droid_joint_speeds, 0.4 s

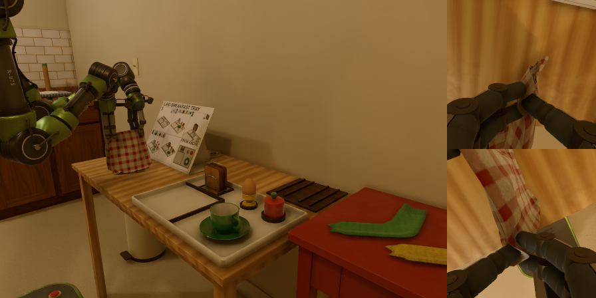R joints -20 -3 130 28 -96 144, 406 -47 951, 0 0 -100, -39 -92 0, 0, tips 0 -9 144, 12 3 145, -12 3 146. L joints -24 19 101 35 -97 129, 521 -44 951, 0 -1 -100, 6 -100 1, 0, tips 0 9 145, 12 -4 147, -12 -3 146. Torso joints 633. Base. Camera -33 -1179 1201, 64 72 -27, 74 -67 -2

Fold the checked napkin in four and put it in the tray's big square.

[-0.05, 0.07, 0.01, -0.02, -0.06, 0.08, 1.00, 0.000, 0.000, 0.000, 0.000, 0.000, 0.000, 0.000, 0.000, 0.000, 0.04, 0.02, 0.05, 0.01, -0.08, 0.04, 1.00, 0.000, 0.000, 0.000, 0.000, 0.000, 0.000, 0.000, 0.000, 0.000, 0.000, 0.000, 0.000, 0.000]
